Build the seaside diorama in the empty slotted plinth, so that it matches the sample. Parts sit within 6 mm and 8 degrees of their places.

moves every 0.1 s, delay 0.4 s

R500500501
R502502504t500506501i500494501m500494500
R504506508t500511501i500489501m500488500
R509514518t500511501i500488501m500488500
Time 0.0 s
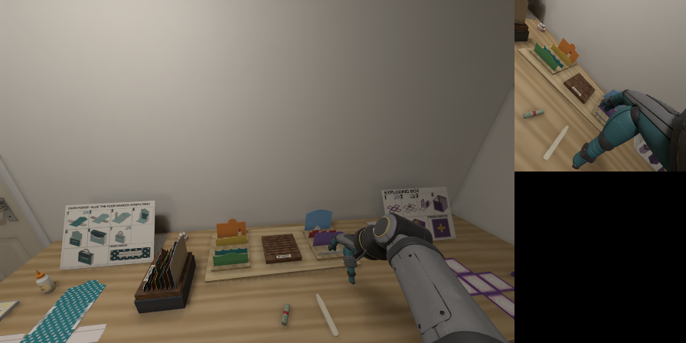C522 R557602336500600500489500599081t513490603i518589604m503590605e534561237

R514523529501500500500t500512500i500489500m500488500
R520532540t500511500i500489500m500488500
R524538548502500500500t500512500i500489500m500488500
R527542552t500512500i500489500m500488500
R528544554502500500500t500511500i500489500m500489500
R528545554t500509500i500494500m500495500
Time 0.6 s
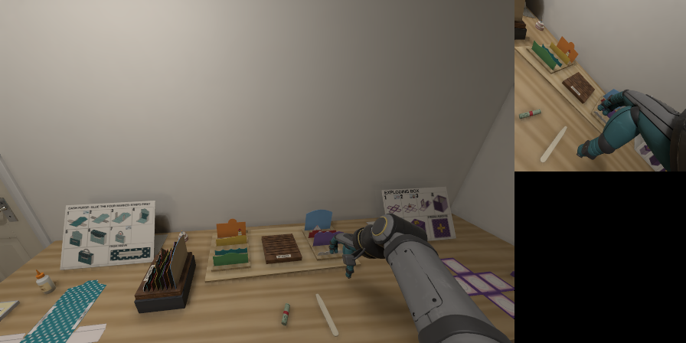C522 R560608343500600501489499599055t513505605i518572606m503573605e536559245

R528545555503500500500t500503500i500496500m500496500
R528545555t500499500m500499500
R529545555t500504499i500495499m500497499
R528545554502500500500t500501500i500499500m500499500
R528545554t500505499i500497499m500498499
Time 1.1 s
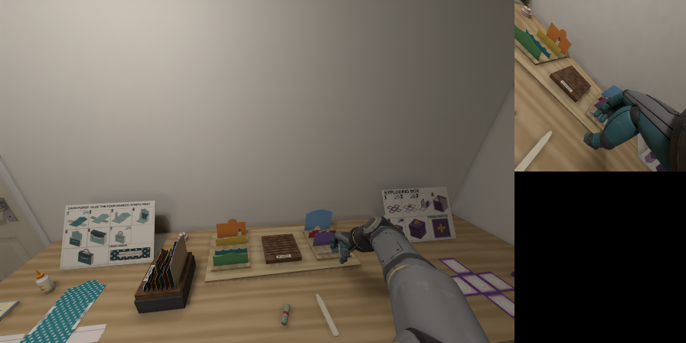C522 R569623361499600502489498599028t513519605i518559606m503560605e540557271

R528545554502500500500t500500501i500502500m500500501
R528545555t500499500
R527545555t500499500m500501500
R527545555502500500500
R526544552
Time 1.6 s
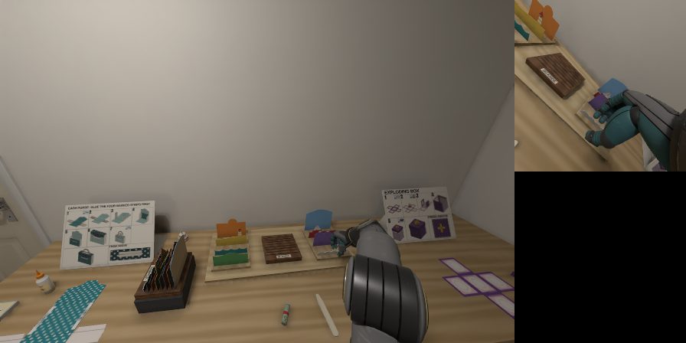C522 R580640382499600503489497599022t513522604i518556605m504557605e546568297

R524543547
R518538537
R512531525
R506520514
R503511506
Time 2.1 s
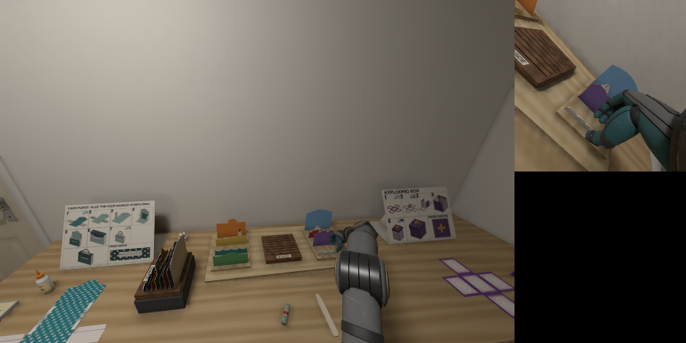C522 R591657402499600504489496599024t513521604i518558605m504558605e555591315

R501504502
hold
hold
hold
hold
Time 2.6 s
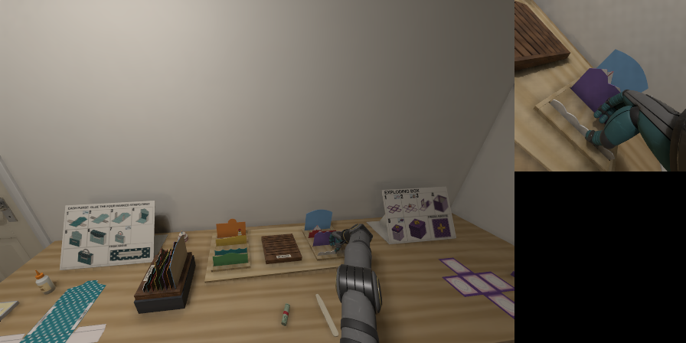C522 R595667411499600505490495599024t513521604i518558605m504558605e559604319

R500506500t500503500i500497500m500497500
R500512500500500499500t500505500i500496500m500496500
R500518500i500495500m500496500
R500519500t500504500i500495500m500496500
R500514500t500504500i500495500m500496500
Ri500495500m500496500
Rt500504500i500495500m500496500
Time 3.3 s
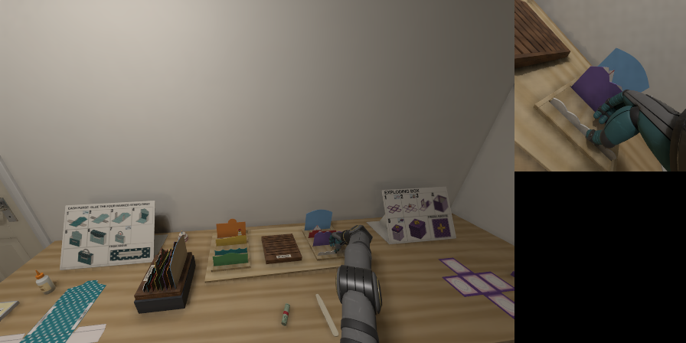C522 R595669411499600505490495599018t513524604i518555605m504555605e559605319

Rt500504500i500495500m500495500
Rt500504500i500495500m500495500
Rt500504500i500495500m500495500
Rt500504500i500496500m500495500
Rt500501500i500498499m500499500
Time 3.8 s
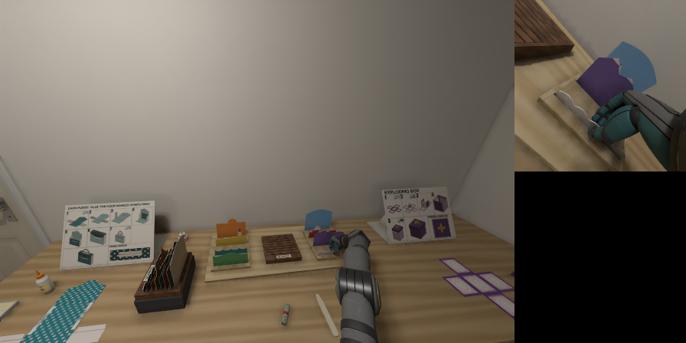C522 R595674411500600505490495599007t513530604i518548605m504549605e559607320

Rt500505498i500496498m500500499
Rt501510496i499493497m500499498
Rt501514495i499494497m500497498
Ri499494497m500498499
Rt502513495
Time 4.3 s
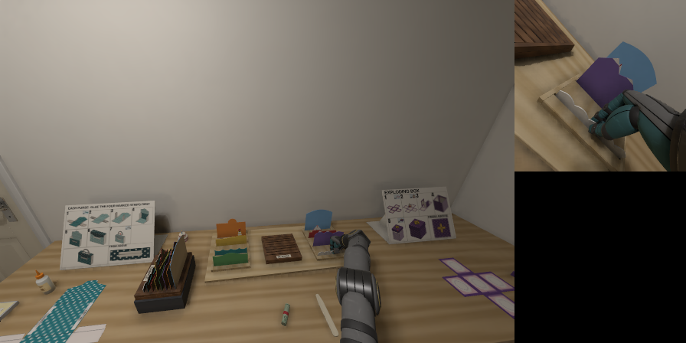C522 R595674411500600505490495599000t513532605i518543606m503544605e559607320

Ri500497498
hold
hold
hold
hold
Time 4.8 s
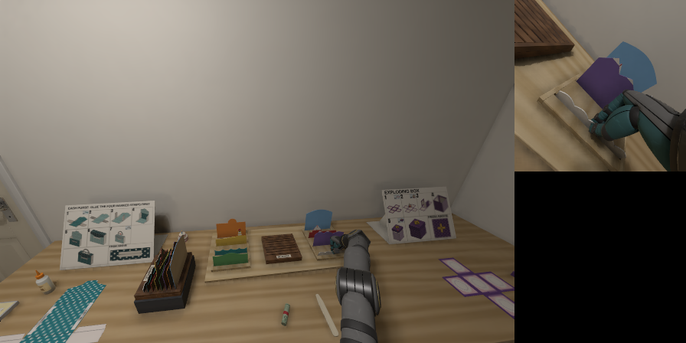C522 R595674411500600505490495599000t513533604i517542605m503543604e559607320

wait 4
R500496500
R500492500
R500484500
R500478499
R500478500
R500481500
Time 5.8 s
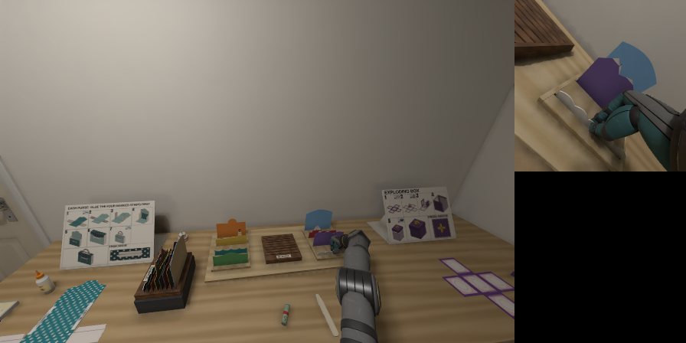C522 R595673411500600505490495599000t513533604i518542605m503543604e559606320

R500489500
hold
hold
hold
hold
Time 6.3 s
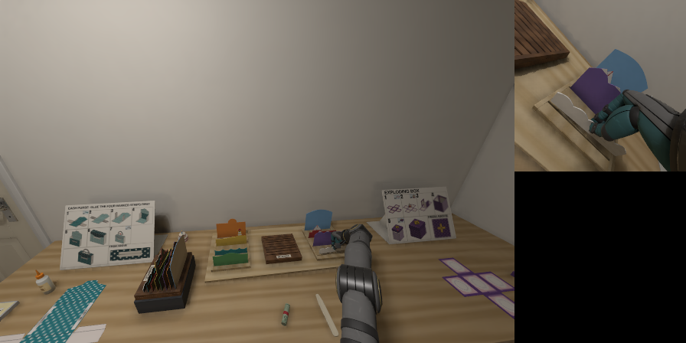C522 R595666411500600505490495599000t513533604i518542605m503544604e559603319

R494499500
R486499499500501500500
R471498499501502500500
R457497498
R444497497501502500500
R435496497501503501500e461467493
R431496497
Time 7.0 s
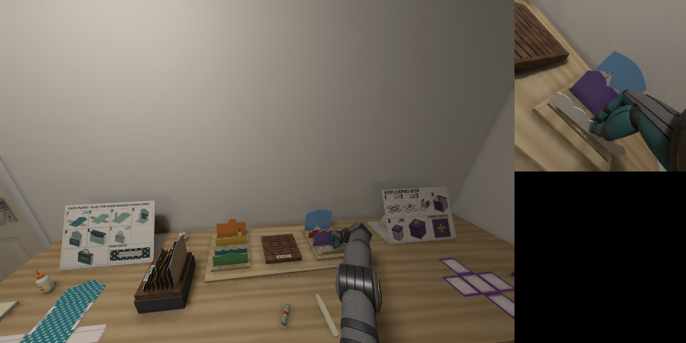C522 R593665411500600505490495599000t513533604i518542605m503544604e556599319

R429496497501503501500
R428496497
R428496497500502500500
R428497497500502500500
R431498497
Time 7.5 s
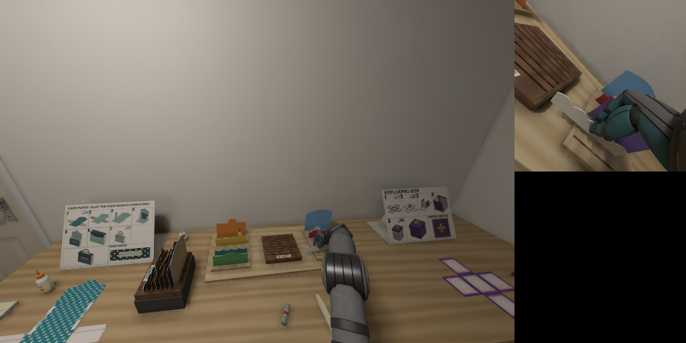C522 R570664410499600507494493600000t513533604i518542605m503544604e542587316

R439501497
R450505498
R467509499
R482511499
R493509499
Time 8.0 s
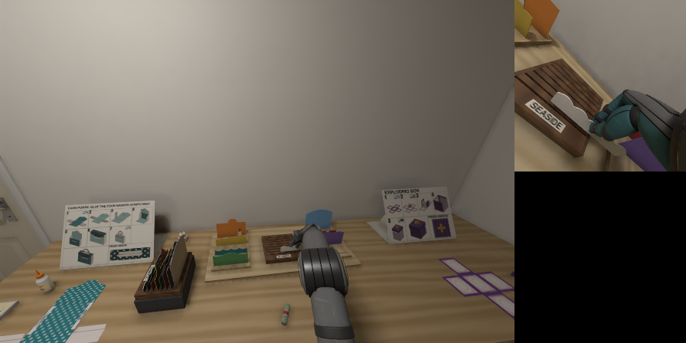C522 R542663409499600508496492600000t513533604i518542605m503544604e528581313

hold
R500502500
hold
hold
hold
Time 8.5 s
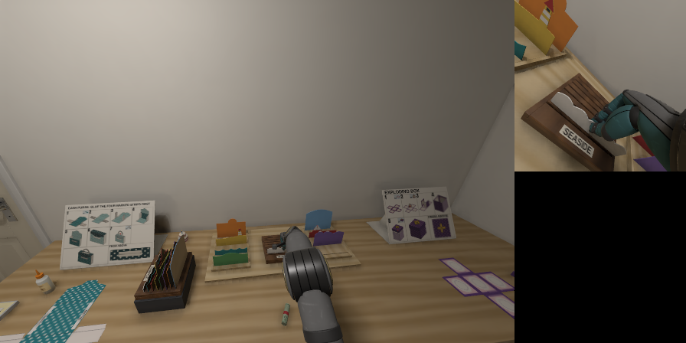C522 R531666409499600508496492600000t513533604i518542605m503544604e524582313

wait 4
R500500500500499500500
R500501499
R501502499
R501503499
R501505500
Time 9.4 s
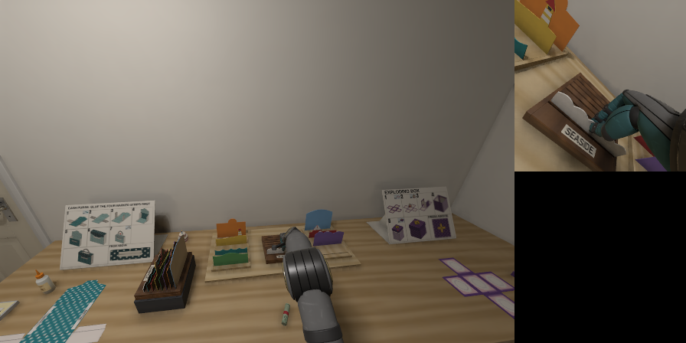C522 R531667409499600508496492600000t513533604i518543606m503544604e524582313

R501506500
R500507500
R500506500
R500506500
hold
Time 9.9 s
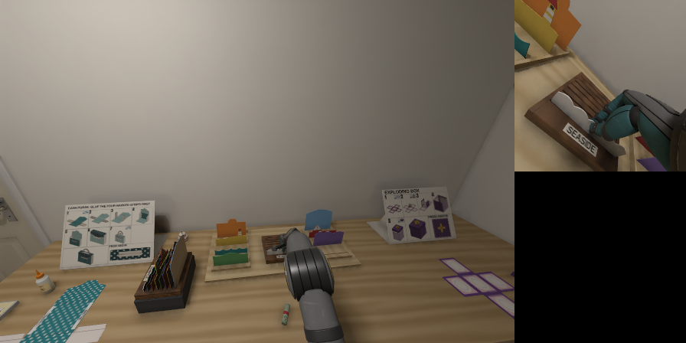C522 R531668409499600508495492600000t513533604i518543606m503544604e525583313

hold
R501501500
hold
hold
hold
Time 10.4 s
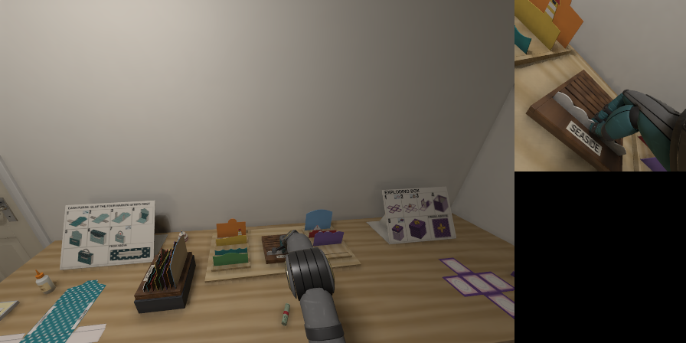C522 R531670409499600508496492600000t513533604i518543606m503544604e526583314

R500500500t502509497i500497499m500498499
Rt501503499i500499500m500499500
R500501500t500499500i500501500m500501500
R500500501t500499500i500501500
R500499501t500498500i500502501m500502500
R500497502t500498500i500503501m500503500
R500492501t500494500i499507500m500506500
R500487500500499500500t500489500i499513499m500511500
R496484499i500512500
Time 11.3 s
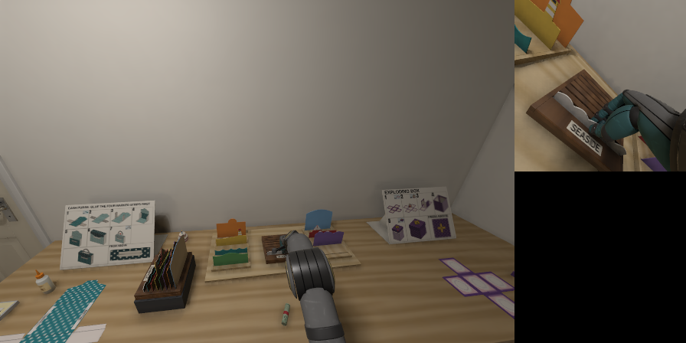C522 R531670409499600508496492600000t513532604i518544606m503545605e526584314

R488483499499498500500t500495500i500508499
R474485500
R459487501499498500500i500500499e469502493
R445491502499498500500
R437493502499497499500
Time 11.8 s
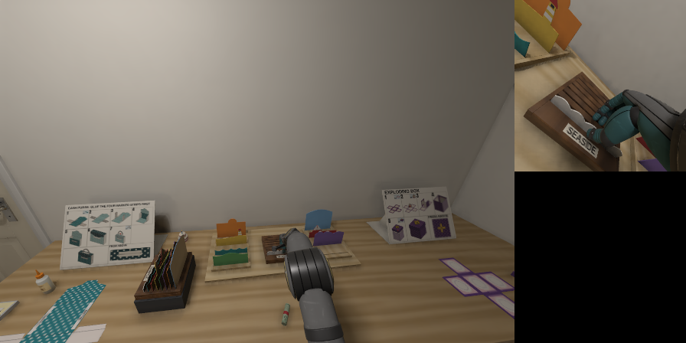C522 R530667409499600508495492600023t513521604i517557606m503556605e524582313

R432494502
R431495502499498499500
R430496502500498500500
R430496503500498500500
R430496503
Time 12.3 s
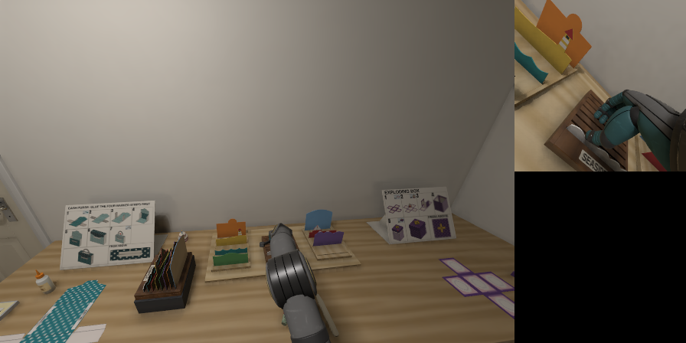C522 R512663410499600506492494599024t513521604i517557605m503557605e511585310

R432497502
R437500501
R445503501
R461507501
R476509501
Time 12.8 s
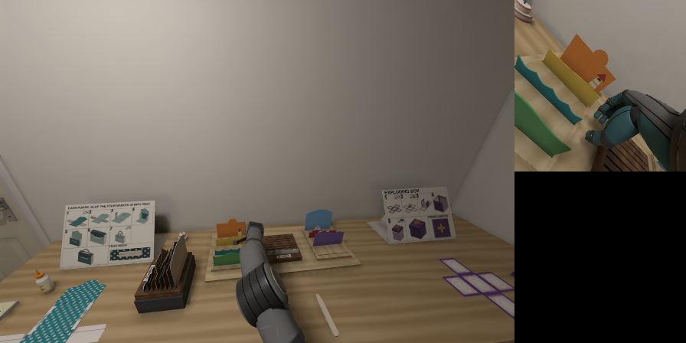C522 R485661411500600505489495599024t513521604i517557605m503557605e497594308

R489507500
hold
R499501500
hold
hold
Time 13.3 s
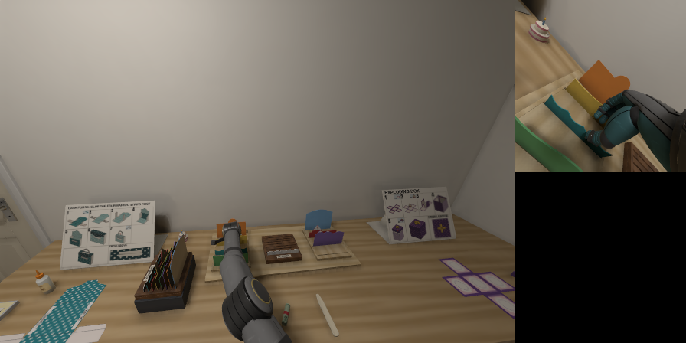C523 R470665409500600505489495599024t513521604i517557605m503557605e497605306

hold
hold
hold
hold
R502498500
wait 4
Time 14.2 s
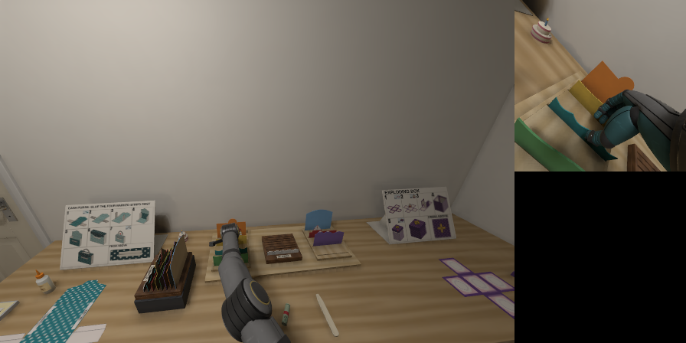C523 R469665409500600505488495599024t513521604i517557605m503557605e497605307

R502503501t500505500i500496500m500496500
R502507501
R502513501t500505500i500496500
R502518500t500504500i500496500m500496500
R502517500t500504500i500496500m500496500
R501515500t500504500i500496500m500496500
Rt500504500i500495500m500496500
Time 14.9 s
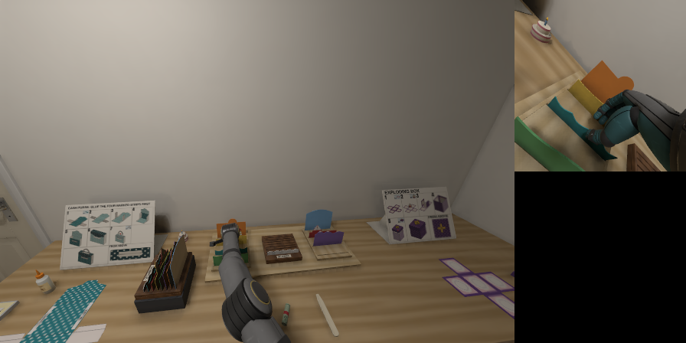C523 R470666409500600505488495599017t513525604i517554605m503554605e497606307

Rt500504500i500495500m500496500
Rt500504500i500495500m500496500
Rt500504500i500495500m500496500
Rt500505500i500496500m500496500
Rt500501499i500498499m500501500
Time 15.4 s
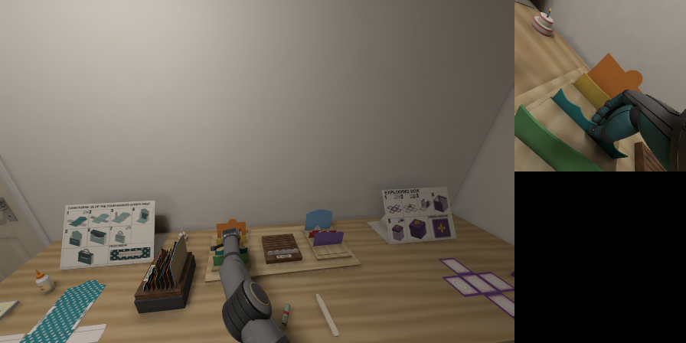C522 R467671412500600505489495599006t513531604i517548605m503549605e493607310

Rt500506497i500496498m500500499
Rt501510496i500494497m500498499
Rt501512495i500492496m500497498
Rt501511496i499492497
hold
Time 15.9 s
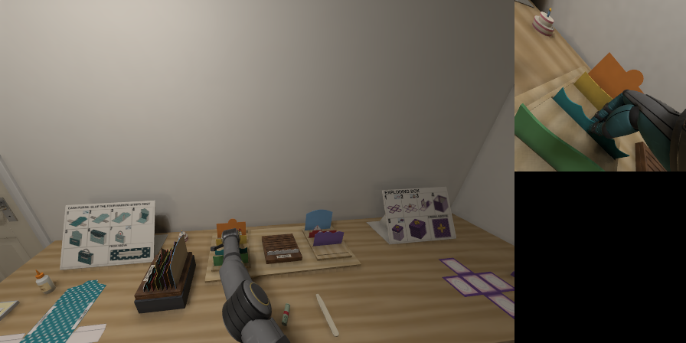C522 R467671412500600505489495599000t513533605i517544606m503545605e493607310

hold
Rt502510496
Ri500493497
hold
hold
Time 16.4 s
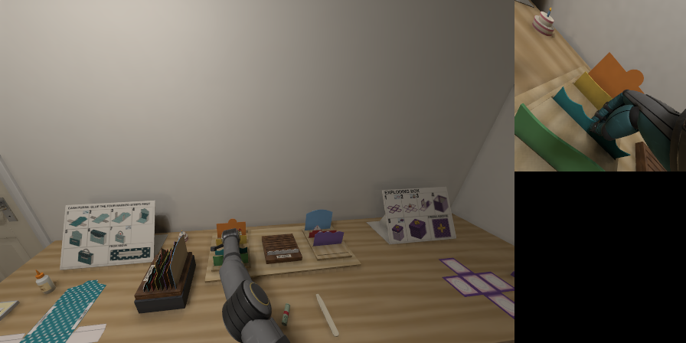C522 R467671412500600505489495599000t513535604i517544605m503545604e493607310

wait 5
R501496500
R501491500
R501483500
R501478500
R501478500
R501482500e499495498
R501488500
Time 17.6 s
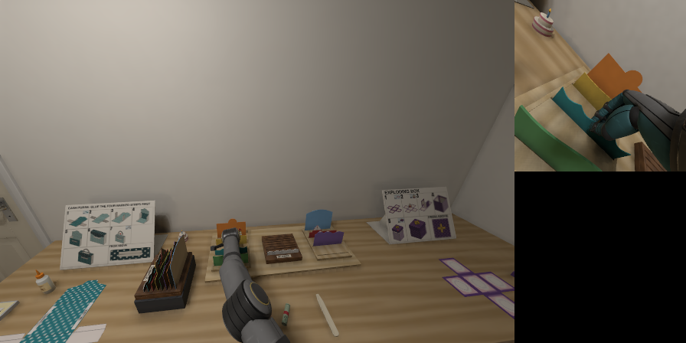C523 R470669409500600505488495599000t513535604i518544605m503545604e497607307

hold
hold
hold
hold
R507499500
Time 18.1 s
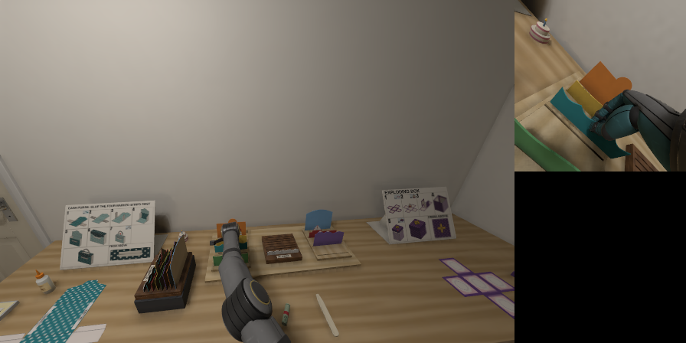C522 R467662412500600505489495599000t513535604i518544605m503545604e493604309

R515499500
R530498501501501501500
R544497501
R557497501502501501500
R566496500
R571496500502500501500
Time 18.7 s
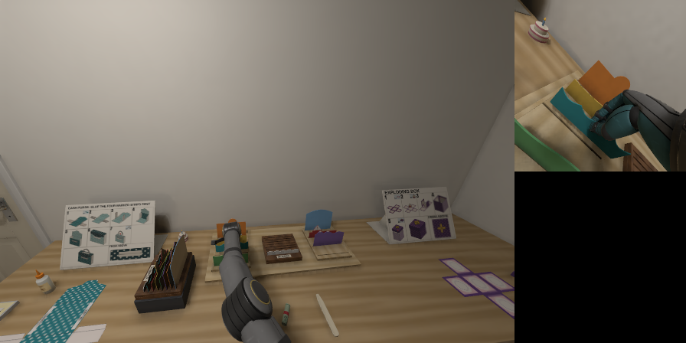C523 R473664409500600506489494599000t513535604i518544605m503545604e497603306

R573496500502500501500
R573496501502501501500e540474506
R573496501e541479507
R573497501e542484507
R571498501501500500500e543488507
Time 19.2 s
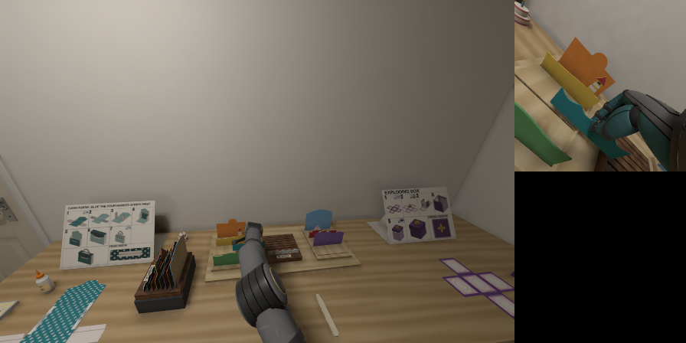C522 R495661412498600509490491599000t513535604i518544605m503545604e504589309

R563502500e539493507
R551505500
R534509500
R519511500
R508509500
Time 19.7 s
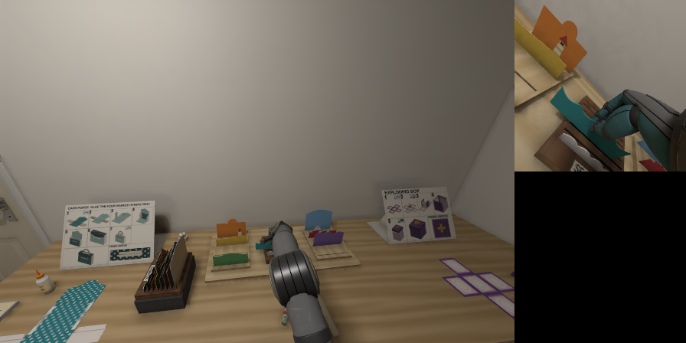C522 R522660412498599510491490599000t513535604i518544605m503545604e520583312

hold
hold
hold
hold
hold
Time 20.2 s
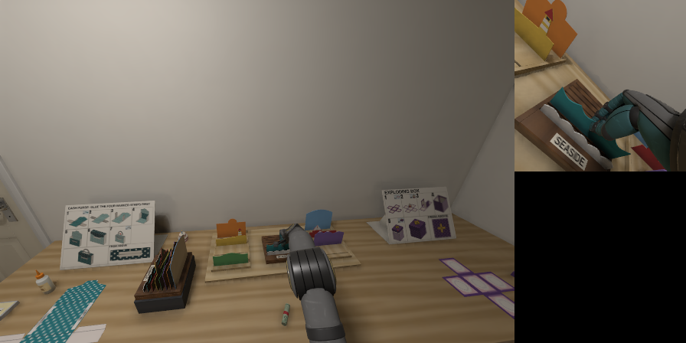C522 R531664412498599510491489599000t513535604i518544605m503545604e526583314

hold
hold
hold
R500500500
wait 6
R500500500
R500501500
R500502500
R500504500
R500505500
R501506500
R501507500
R501507500
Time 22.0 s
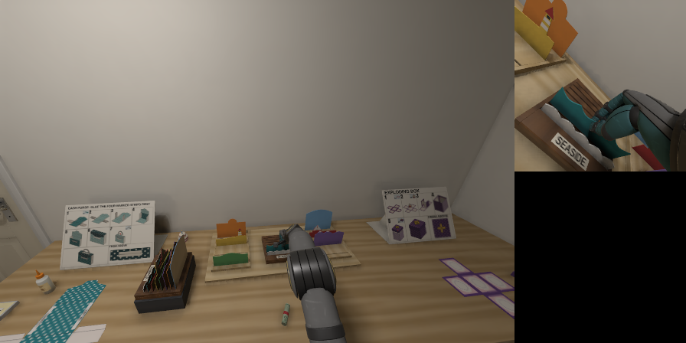C522 R531664412498599510491489599000t513535604i518544605m503545604e526583314

R500506500
R500504500
hold
R501501500
hold
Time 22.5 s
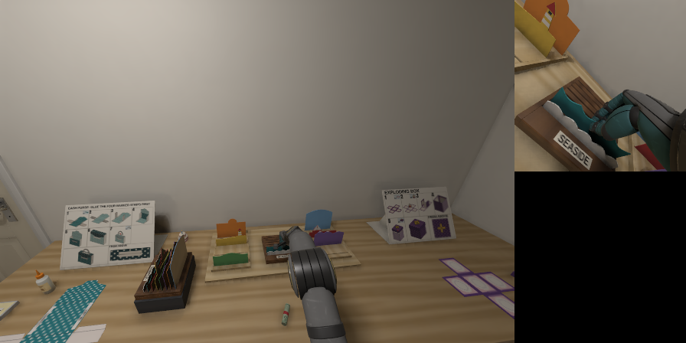C522 R531667412498599510491489599000t513535604i518544605m503545604e527584315

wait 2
R500500500t501507497i499495498m500498499
R500501501t500503499i500498499m500499499
Rt500499500i500501500m500501500
Rt500499500i500501500m500502500
R500499501t500498500i500502500m500502500
R500497501t500498500i500503500m500503500
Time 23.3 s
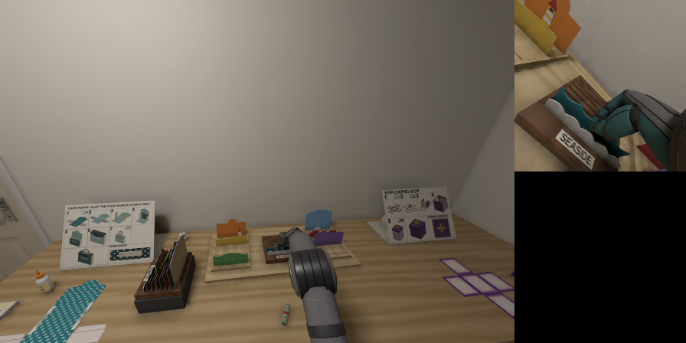C522 R531668412498599510491489599000t513534604i518544605m503545604e527585315

R500491501t500494500i500507500m500506500
R502486500501500500500t500490500i500511500m500510501
R507479500502500500500
R514476500503499500500t500493501
R521477503504499500500m501502500
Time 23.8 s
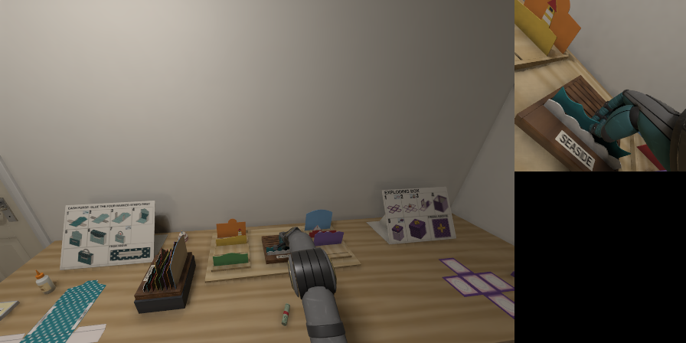C522 R531668413498599510491489599004t513532604i518547605m503548604e527585315

R525480509504499500500
R522481523504499500500
R517480537
R510480548502500500500
R503481550
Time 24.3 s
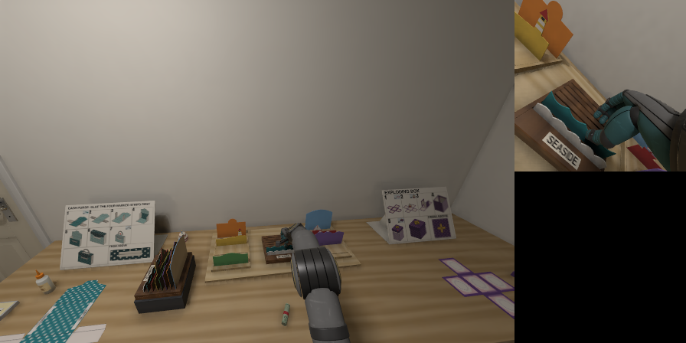C522 R535660413498599514490486599024t513521605i518557605m503558605e530581313

R499485542
R497490530
hold
R498497508
hold
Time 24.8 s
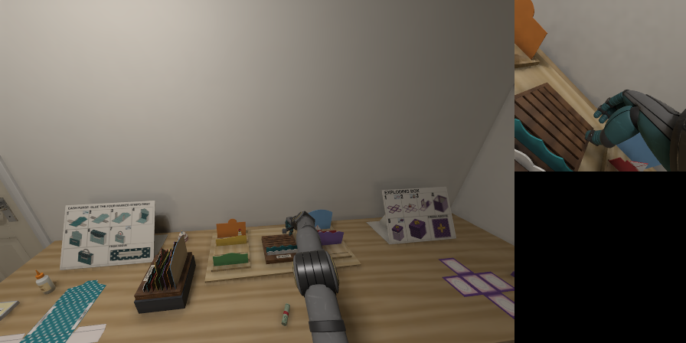C522 R540652429498599516490483598024t513521605i518558605m504558605e532596321

hold
hold
hold
B500497500
B500487500
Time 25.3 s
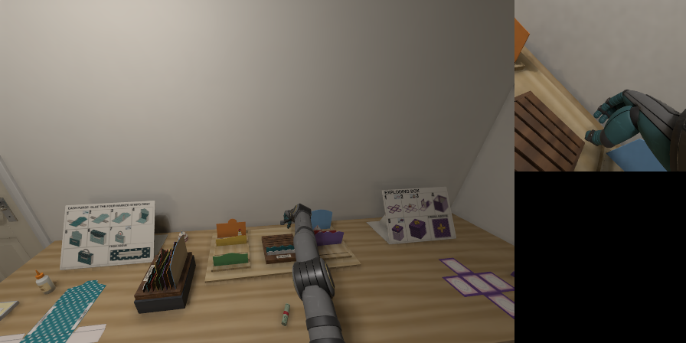C522 R540651434498599517490483598024t513521605i518558605m504558605e533603324

B500473500
B501459500
B501447500
B501439500
B501434500
B501434499
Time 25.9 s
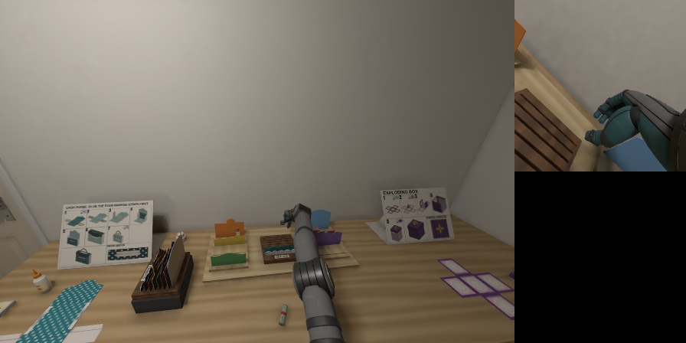C522 R544650435498599517490483598024t513521605i518558605m504558605e541603325

B501437499
B501444500
B501453500
B500466500
B500481500
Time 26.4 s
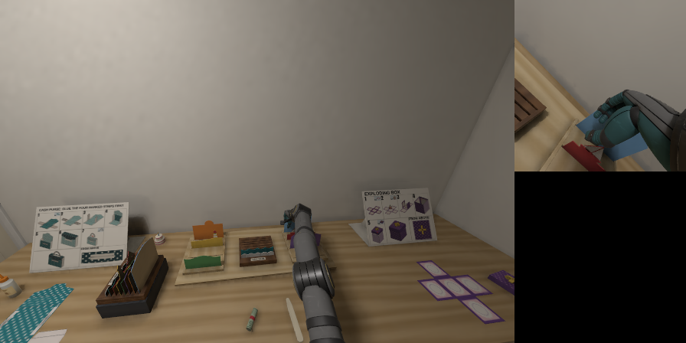C522 R552650434498599517491483598024t513521605i518558605m504558605e545603324

hold
hold
hold
hold
hold
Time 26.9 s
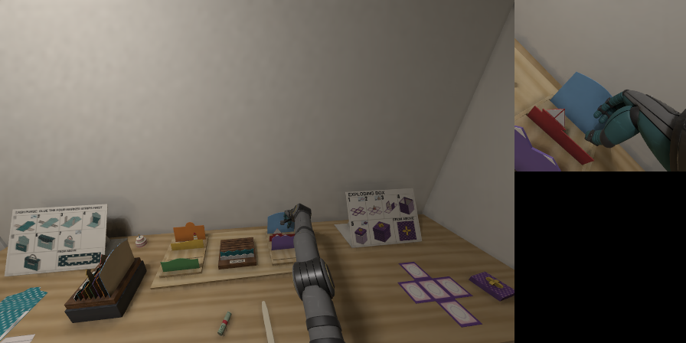C522 R543651436497599517488483598024t513521605i518558605m504558605e538603326

hold
R501505500
R501512500
R502523500
R502532500
R502532499
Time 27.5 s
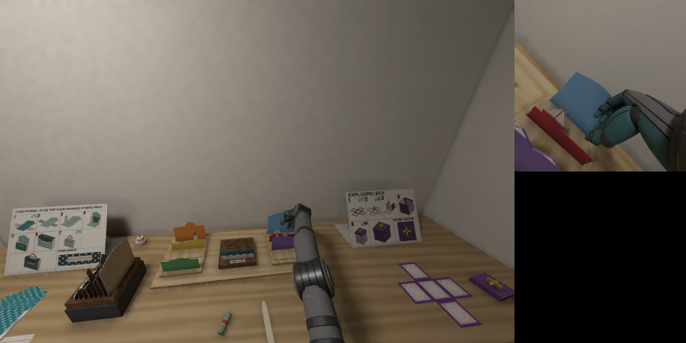C522 R543651436498599517488483598024t513521605i518558605m504558605e539603326

R502526499
R501516499
hold
hold
hold
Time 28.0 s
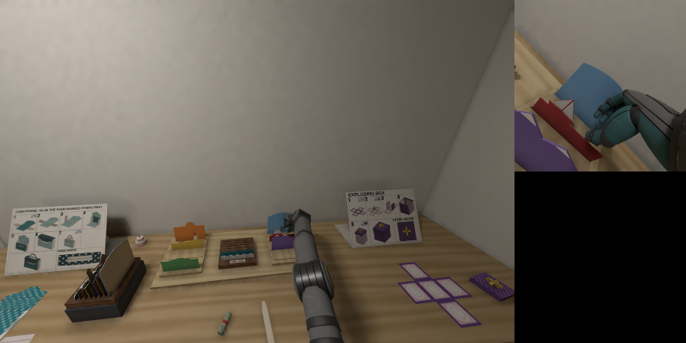C522 R543660436498599517488483598024t513521605i518558605m504558605e539606327

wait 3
R501505500t500507499i500495500m500496500
R501511501
R501517500i500495500m500496501
R501518500t500504500i500495500m500496500
R501513500i500495500m500495500
